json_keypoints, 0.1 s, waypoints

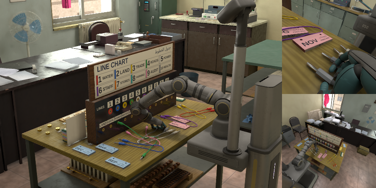R 490 -14 0, 15 -47 -87, -95 -30 0, 15, tips 14 20 90, 14 59 92, 6 37 62. Base. Camera -736 1706 942, 59 -74 -32, -79 -62 -1
{"arm": {"points": [471.5, 42.1, 104.0, 506.5, -9.0, -0.3, 472.9, -19.6, -0.5], "thumb": [14.1, 20.2, 90.4], "index": [14.1, 59.2, 91.8], "middle": [5.6, 36.9, 62.3]}, "base": [0.0, 0.0, 0.000]}

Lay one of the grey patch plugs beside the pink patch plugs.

{"arm": {"points": [471.5, 42.1, 104.0, 503.1, -10.1, -0.3, 476.2, -18.5, -0.4], "thumb": [14.2, 25.2, 90.4], "index": [14.1, 54.2, 91.8], "middle": [5.6, 36.9, 62.4]}, "base": [0.0, 0.6, 0.000]}
